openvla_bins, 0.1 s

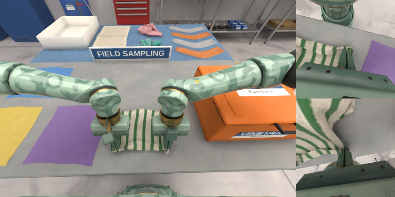R 70 169 427, 0 85 53, 100 0 0, 2. L -116 169 425, 1 85 53, -100 2 0, 2. Base. Head 0 52. Camera 469, 0 -62 -78

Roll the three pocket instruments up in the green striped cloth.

128 128 129 128 128 128 0 128 128 129 128 128 128 0 128 128 128 128 128
